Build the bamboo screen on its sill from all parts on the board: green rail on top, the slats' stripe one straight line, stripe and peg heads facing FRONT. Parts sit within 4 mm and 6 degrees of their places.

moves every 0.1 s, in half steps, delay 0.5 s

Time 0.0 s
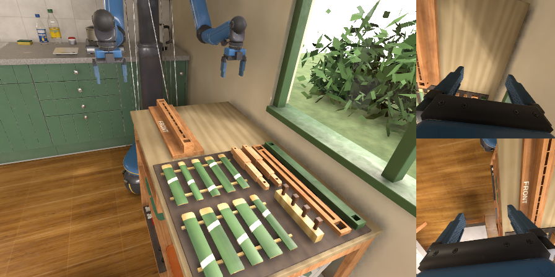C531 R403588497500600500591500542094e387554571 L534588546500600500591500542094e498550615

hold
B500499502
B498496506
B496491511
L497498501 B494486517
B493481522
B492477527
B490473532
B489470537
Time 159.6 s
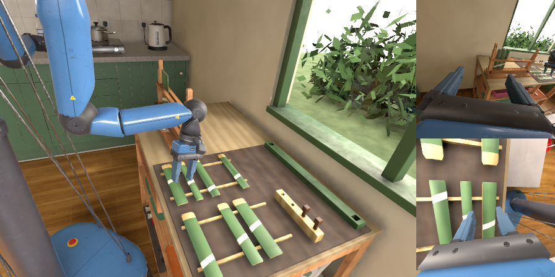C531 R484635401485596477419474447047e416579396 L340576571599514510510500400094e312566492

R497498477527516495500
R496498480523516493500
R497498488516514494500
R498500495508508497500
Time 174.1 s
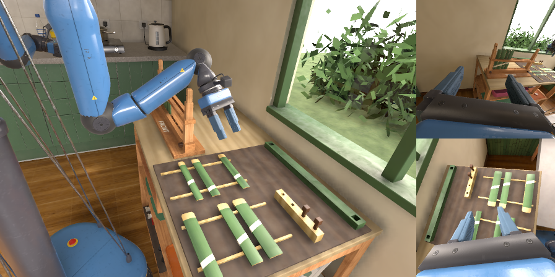C531 R521592403543581460426505433053e429579400 L340576571599514510510500400094e312566492

R538558421515514511500
R538560421516512509500
R538558421516512507500
R538558421515512507500
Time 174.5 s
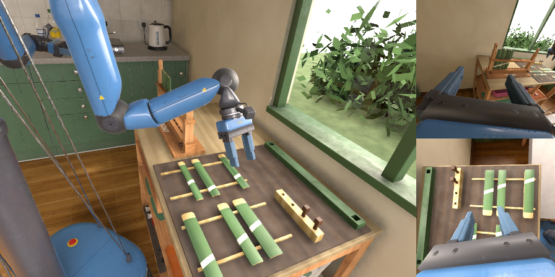C531 R530605386528589463417503444053e438578400 L340576571599514510510500400094e312566492

R537556420513510506500
R533552427512508508500
R528544438510506507500
R520532456507504503500
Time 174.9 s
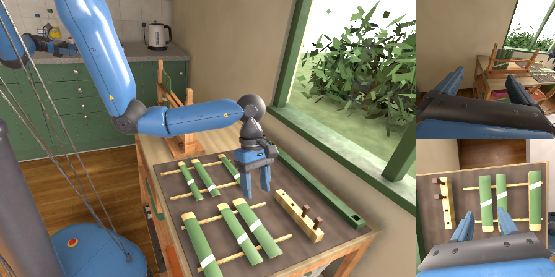C531 R539619369517594471412502453053e451576395 L340576571599514510510500400094e312566492

R510518474
R503506488500502500500
R502500496
R500500500500500500500
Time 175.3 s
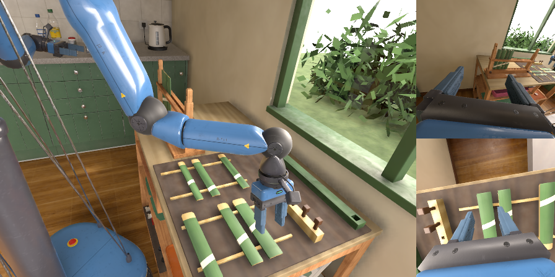C531 R547631352509598481408501460053e465569387 L340576571599514510510500400094e312566492

R500500500
R500502500
R501512498
R501526498
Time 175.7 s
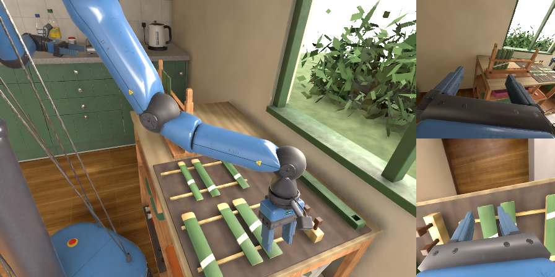C531 R550636346507598484408500462053e471565382 L340576571598514510510500400094e312566492

R500534500
R500538500
R500530500
R500518500
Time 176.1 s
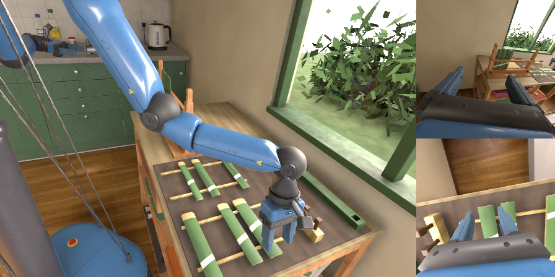C531 R550636346507598484408500462053e472565382 L340576571598514510510500400094e312566492

R500508500
hold
hold
R498500499500500500460
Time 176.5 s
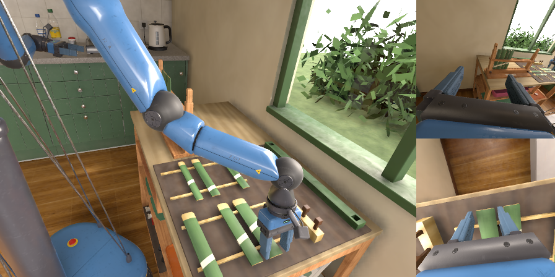C531 R550644345507598484408500462053e474564381 L340576571598514510510500400094e312566492

R498500499500500500460
R500500500500500500460
hold
R500500500500500500460
R500500500500500500490
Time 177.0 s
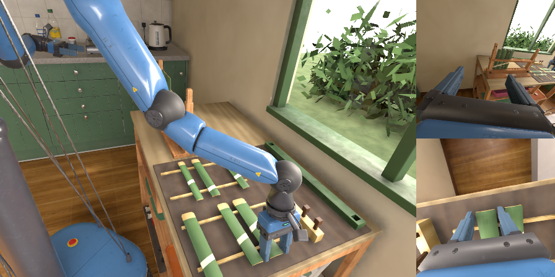C531 R550646345507598484408500462053e475563381 L340576571598514510510500400094e312566492

R500500500500500500490
R500500500500500500490
hold
hold
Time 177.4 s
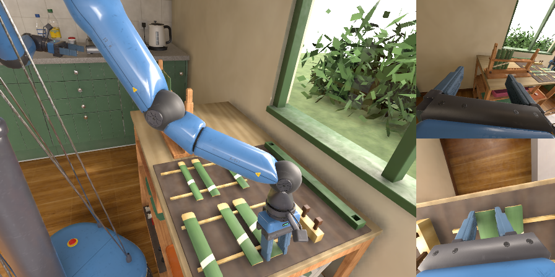C531 R550646345507598484408500462042e474563381 L340576571598514510510500400094e312566492

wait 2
R500492500
R500484500
R502472510497500501500
R505460522495498502500
R510454540492494503500
R515452559488490503500
R517452574482490501500
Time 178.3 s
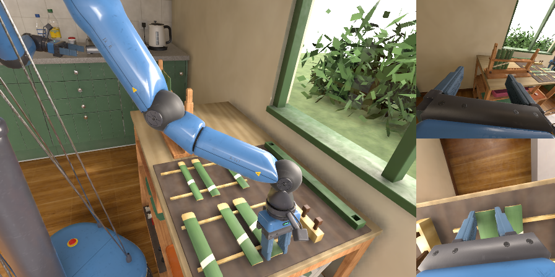C531 R550645345507598484408500462042e474563381 L340576571598514510510500400094e312566492

R517452583480490495500
R514452585479490493500
R511452586481490489500
R509454587482488485500
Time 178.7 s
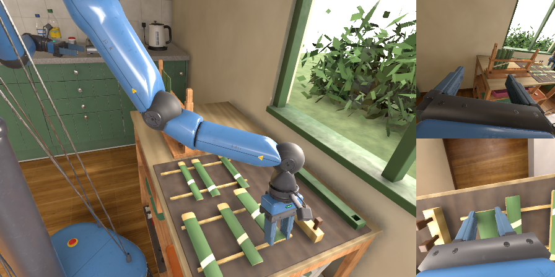C531 R552636352506598479409497459042e472565385 L340576571598514510510500400094e312566492

R506454588483488484500
R504454588485488480500
R501454589486486478500
R497452589488486479500
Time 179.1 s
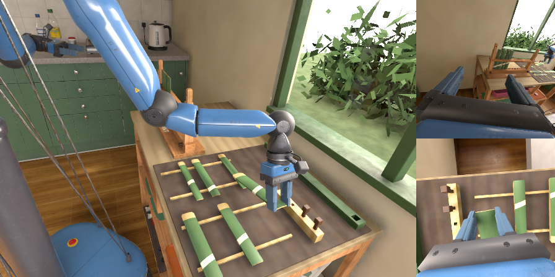C531 R555625371512593465412494453042e469568395 L340576571598514510510500400094e312566492

R492450589490486478500
R489450587490486478500
R487450586493484477500
R483450587495484478500
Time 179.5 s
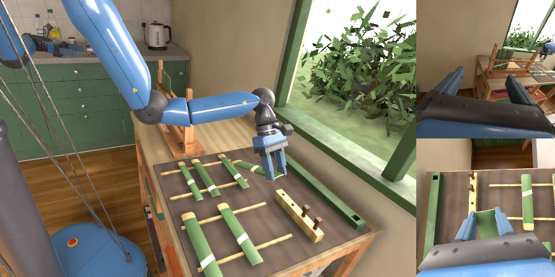C531 R556615391529585455417499445042e462572403 L340576571598514510510500400094e312566492

R478450587495484478500
R476450586495482478500
R473450584497482479500
R468450584498482479500
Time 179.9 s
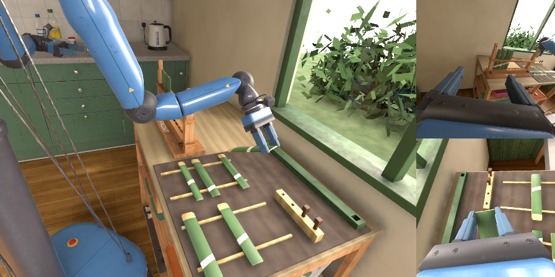C531 R554603411548574453424508436042e454574409 L340576571598514510510500400094e312566492

R465450585498482479500
R460452583498482479500
R456452581498482481500
R455454580498482481500
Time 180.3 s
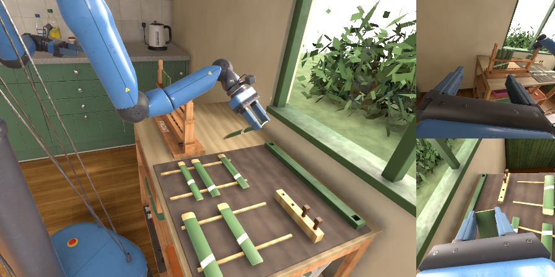C531 R549592430566562458435518426042e447576412 L340576571598514510510500400094e312566492

R451456579499482482500
R447456577499480482500
R444456574498480481500
R438458573497480483500
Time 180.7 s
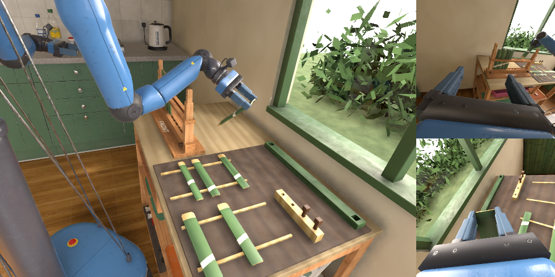C531 R541581449580550467450526417042e441577414 L340576571598514510510500400094e312566492

R436462572499480484500
R433464570497480483500
R430466567495480482500
R426468565495480482500
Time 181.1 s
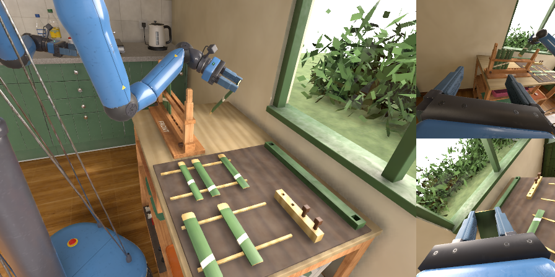C531 R529571467590538479466531411042e437577416 L340576571598514510510500400094e312566492

R423470564495480482500
R420474560494478480500
R419478558490478478500
R417482552490478478500
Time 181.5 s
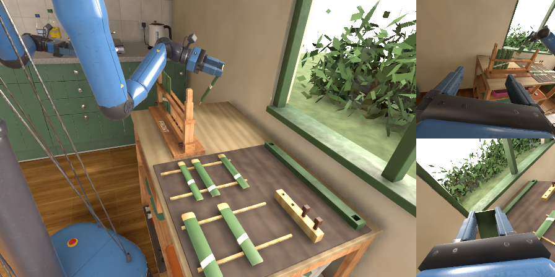C531 R514562483597525493485531406042e433577417 L340576571598514510510500400094e312566492

R418486550490478478500
R420492545489476475500
R423496538487478474500
R431500530488480477500
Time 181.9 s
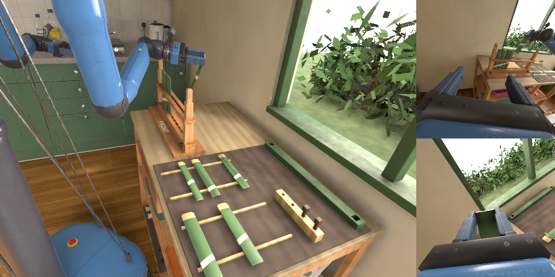C531 R496556497599510508505527404042e429577418 L340576571598514510510500400094e312566492

R443504524489482480500
R459504517493486486500
R475504511495490491500
R489502504
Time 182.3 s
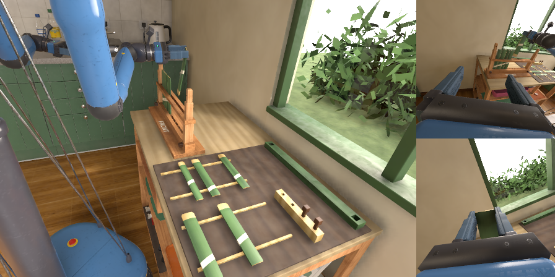C531 R478554508597494525525517405042e425577416 L340576571598514510510500400094e312566492

hold
hold
hold
hold
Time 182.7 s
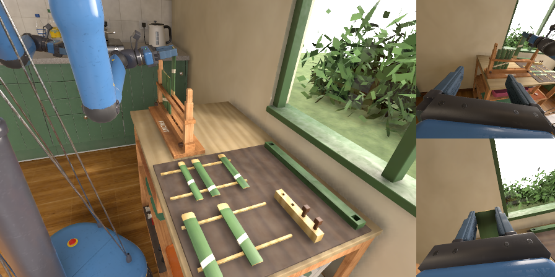C531 R466554512592483537538506408042e424578413 L340576571598514510510500400094e312566492

R500504500
R500512500
R500518500
R500524500
R499536502
R499546502
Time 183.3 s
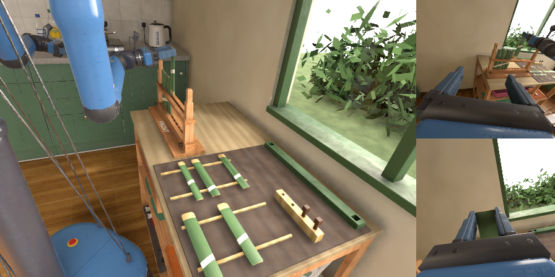C531 R466555513591482538539505408042e424578413 L340576571598514510510500400094e312566492

R499558502
R499566502
R498566504
R498562504
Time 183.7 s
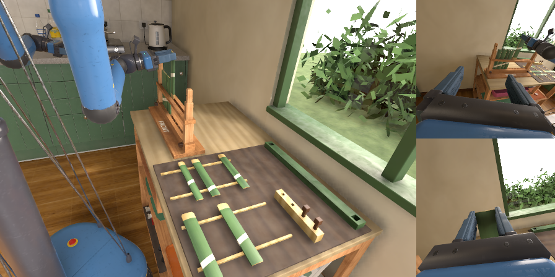C531 R466559513591482538539505408042e424578412 L340576571598514510510500400094e312566492

R499550502
R500536500
R500528500
R500524500
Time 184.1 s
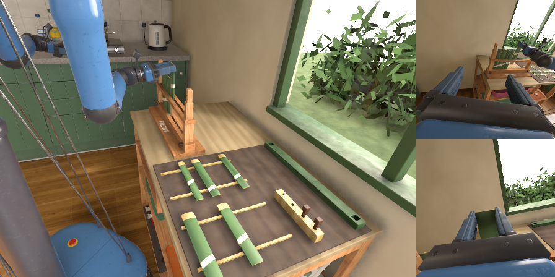C531 R465573514591482538539505408042e424578412 L340576571598514510510500400094e312566492

R500524500
R499524502
R499518502
R500512500
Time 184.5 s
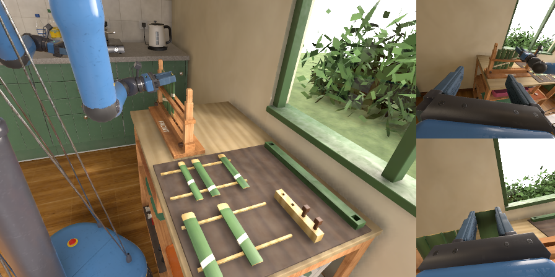C531 R465583514591482538539505408042e423578414 L340576571598514510510500400094e312566492

R500506500
hold
R501500498
hold
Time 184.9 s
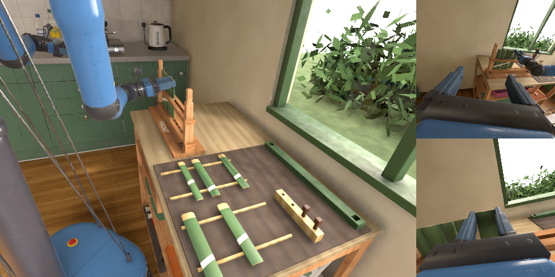C531 R465589514591482538539505408042e423578416 L340576571598514510510500400094e312566492

R500500500500500500510
R500500500500500500504
hold
hold
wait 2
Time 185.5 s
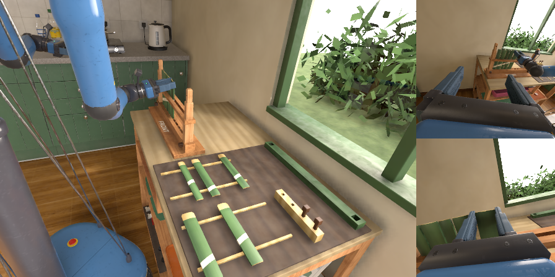C531 R465590514591482538539505408042e423577416 L340576571598514510510500400094e312566492

hold
hold
R495498498
R489498495
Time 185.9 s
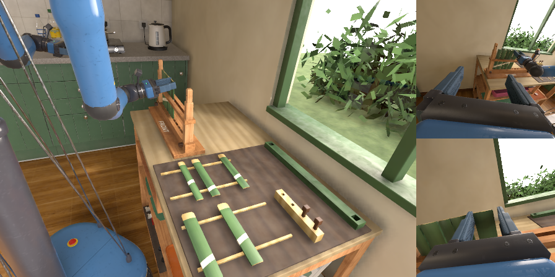C531 R465590514591482538539505408048e423577416 L340576571598514510510500400094e312566492

R484498486499502502500
R481500478500504504500
R483506466501508512500
R487512450501514518500
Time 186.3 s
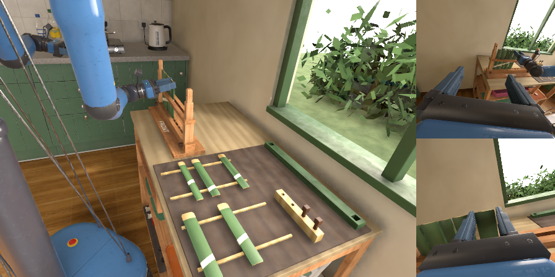C531 R465590514591482538539505408046e423577416 L340576571598514510510500400094e312566492

R495520438500518524500
R501526430500518529500
R505532426499518530500
R509534423497520531500
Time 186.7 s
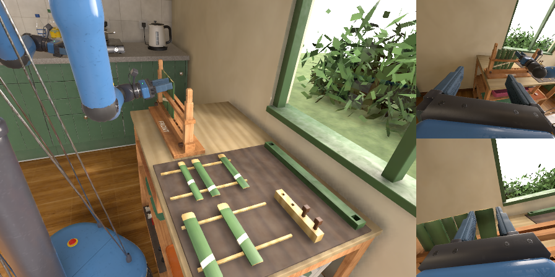C531 R461590511592485536537506407046e423578414 L340576571598514510510500400094e312566492

R512534422495520531500
R514534421495518531500
R518532418496518529500
R520532417496520529500
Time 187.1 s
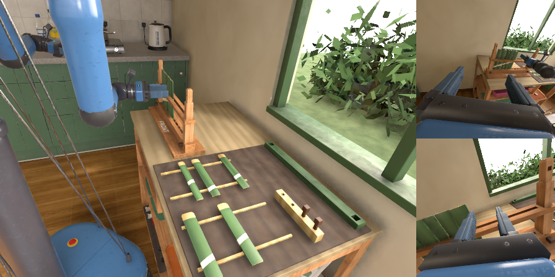C531 R460595497597504524523512403046e423579408 L340576571599514510510500400094e312566492

R520530417496520529500
R521526420496522529500
R522524422496522529500
R523522425496524527500
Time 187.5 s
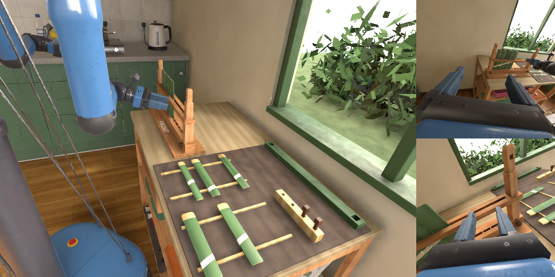C531 R463603479596528510506512401046e426579397 L340576571599514510510500400094e312566492

R522520429495524526500
R520520432495524526500
R520520437497526525500
R518520440498526523500
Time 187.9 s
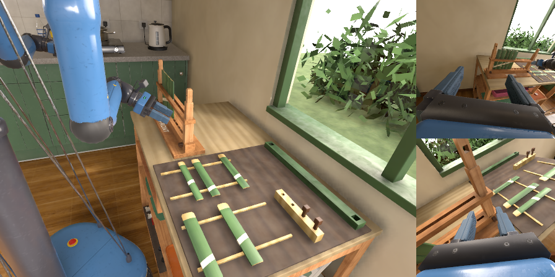C531 R468609461587549494488508401046e428578386 L340576571599514510510500400094e312566492

R519520445498526523500
R517520448498526523489
R517520453498526523500
R520520456500526524500
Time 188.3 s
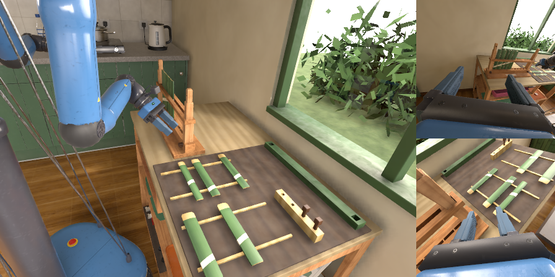C531 R473614445572565477469501405046e425577379 L340576571599514510510500400094e312566492

R522520457502526525500
R521520459504526524500
R523520460507526523500
R525520461509524524500
